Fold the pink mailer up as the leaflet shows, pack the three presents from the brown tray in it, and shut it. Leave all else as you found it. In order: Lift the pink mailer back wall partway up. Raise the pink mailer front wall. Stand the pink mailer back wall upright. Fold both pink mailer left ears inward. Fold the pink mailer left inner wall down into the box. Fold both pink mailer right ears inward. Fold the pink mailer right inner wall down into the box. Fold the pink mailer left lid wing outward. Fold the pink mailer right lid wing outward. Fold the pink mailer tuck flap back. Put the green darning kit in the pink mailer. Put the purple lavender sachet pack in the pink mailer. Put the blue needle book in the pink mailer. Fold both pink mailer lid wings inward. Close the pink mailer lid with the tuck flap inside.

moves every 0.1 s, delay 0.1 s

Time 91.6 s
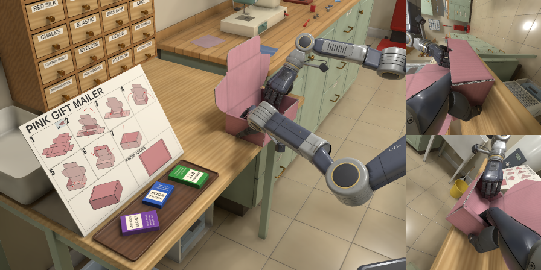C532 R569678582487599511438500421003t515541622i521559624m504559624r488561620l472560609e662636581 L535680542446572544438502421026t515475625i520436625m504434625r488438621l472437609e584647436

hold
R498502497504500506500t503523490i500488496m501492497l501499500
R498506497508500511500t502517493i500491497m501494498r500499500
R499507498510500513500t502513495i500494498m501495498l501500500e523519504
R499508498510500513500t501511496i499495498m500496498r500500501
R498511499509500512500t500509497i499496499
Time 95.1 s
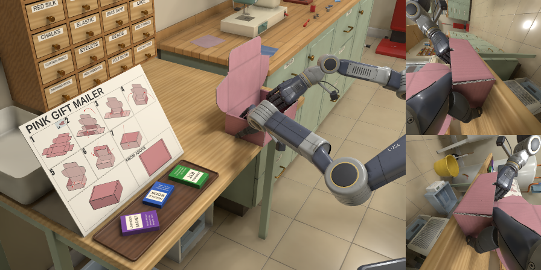C532 R566679584447574541439500420009t517534624i520558624m504559624r488559621l473561609e682655579 L534680542445572542440501420049t515485625i521422626m504421626r488423622l471421611e584647436

R501480500501499502500t499493500i500507500m500508500r500509500l500509500 L499497493t500507499i500490498r500491499l501493499
R503480498498499498500t499484501i500517502m500516501r500513500l500513501 L500485493501499501500i500497500l501495499
R503483497496499495500t499477500i500527501m500520501r500517501l498522500 L501474495500497498500i500501500
R503488497495500493500t499481500i500520501m500518501l499518500 L503473495497495493500r500499500
R503491497494500492500r500513500 L505480495495492488500
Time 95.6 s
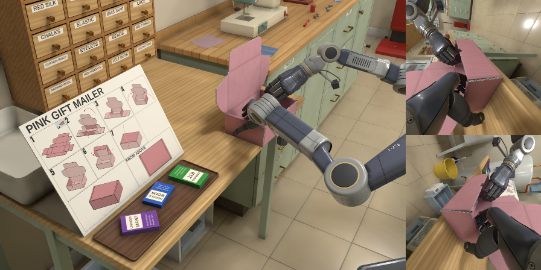C532 R567670583451579537440500420054t515513624i521584625m504581625r488578622l472584610e679650583 L534671539446575539443502418063t515492624i521414625m504415625r487414622l473412609e582643434

R503493497493500492500i500501500 L505485496494490486500
R503493498494500492500 L505487496493490486500e490480506
R503493498494500492500 L505487495493491486500e491480506
R503493498494500492500 L505487495494491486500e493483507
R503493497494500492500 L506487495494490486500
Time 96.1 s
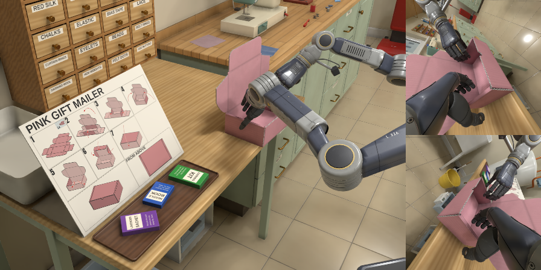C532 R569666582464589527440500420061t515508624i521585625m504585625r488586622l472588609e673642585 L537664536464591521460505409063t515492624i521415625m504415625r487414622l473412609e577633436

R503493498494500491500 L505488495494490486500
R503493498494500491500 L503489495495490486500
R503493498494500492500 L501490494496489486500
R503494497494500492500 L499493493498488487500
R504494498494500492500 L497495492500488488500
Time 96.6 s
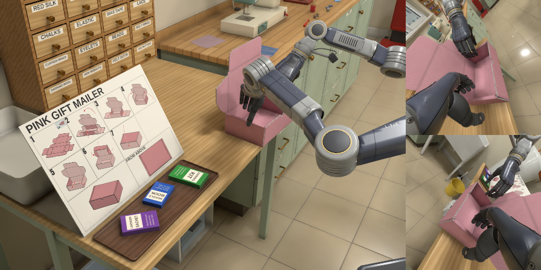C532 R570663580479597516440500420061t515508624i521585625m504585625r488586622l472588609e666635585 L539659533486599508481505402063t515492624i521415625m504415625r487414622l473412609e575627439

R503493497494500492500 L495496492502487488500
R502493497494501492500 L493498492503486488500
R501493494494501492500 L492500491504486489500e500502494
R499493491495501493500 L491500491504487489500
R494494485499502498500e492492497 L492499491504487489500
